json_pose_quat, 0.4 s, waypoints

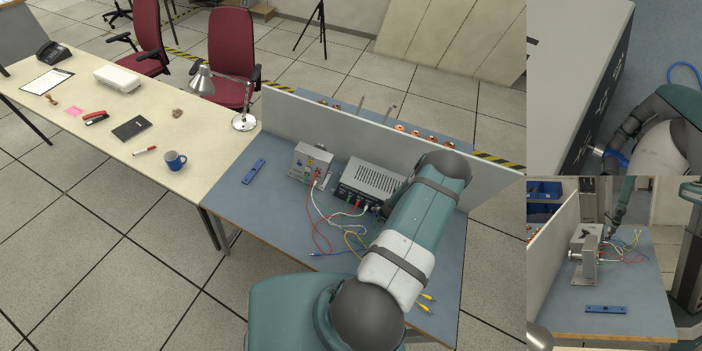R 500 -333 47, 65 23 -73, -45 -65 -61, 2, tips 17 33 107, 18 55 110, 6 45 62. Base. Camera 12 173 1010, 59 -1 -81, -1 -100 0
{"arm": {"position": [0.500, -0.333, 0.047], "rotation": [0.243, -0.866, 0.338, -0.278], "gripper": 0.002, "thumb": [0.017, 0.033, 0.107], "index": [0.018, 0.055, 0.110], "middle": [0.006, 0.045, 0.062]}, "base": [0.000, 0.000, 0.000]}

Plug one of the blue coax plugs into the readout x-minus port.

{"arm": {"position": [0.503, -0.335, 0.047], "rotation": [0.243, -0.865, 0.338, -0.279], "gripper": 0.000, "thumb": [0.020, 0.046, 0.100], "index": [0.022, 0.039, 0.099], "middle": [0.006, 0.045, 0.063]}}
